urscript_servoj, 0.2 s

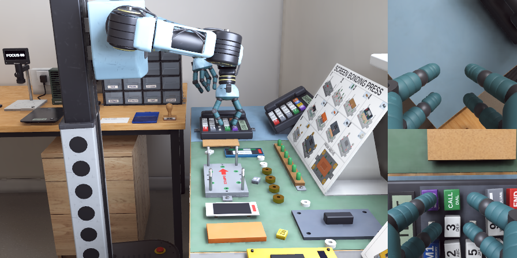R joints 79 2 -103 82 81 -95 -91, 397 -2 53, -6 -32 -94, -99 13 2, 31, tips 19 -24 131, 19 23 131, -19 20 130, -19 -20 130. L joints 98 92 -116 132 -100 60 -97, 374 287 111, 21 -23 -95, -74 -68 0, 25, tips 19 20 131, 19 -21 131, -19 -21 131, -19 20 131. Torso joints 715. Base. Camera 110 -1344 501, 12 94 -33, 99 -13 -2
servoj([1.3724, 0.0397, -1.7921, 1.4237, 1.4129, -1.6503, -1.5854]) # right
rq_move(185) # right
set_thumb([0.019, -0.024, 0.131]) # right
set_index([0.019, 0.023, 0.131]) # right
set_middle([-0.019, 0.020, 0.130]) # right
set_ring([-0.019, -0.020, 0.130]) # right
servoj([1.7147, 1.6099, -2.0165, 2.3111, -1.7467, 1.0413, -1.6870]) # left
rq_move(198) # left
set_thumb([0.019, 0.020, 0.131]) # left
set_index([0.019, -0.021, 0.131]) # left
set_middle([-0.019, -0.021, 0.131]) # left
set_ring([-0.019, 0.020, 0.131]) # left
set_torso([0.715])
set_base([0.000, 0.000, 0.0000])

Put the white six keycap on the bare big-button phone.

servoj([1.3779, 0.0434, -1.7880, 1.4307, 1.4167, -1.6556, -1.5839]) # right
rq_move(184) # right
set_middle([-0.019, 0.023, 0.131]) # right
set_ring([-0.019, -0.023, 0.131]) # right
set_thumb([0.019, 0.021, 0.132]) # left
set_middle([-0.019, -0.020, 0.131]) # left
set_ring([-0.019, 0.021, 0.131]) # left
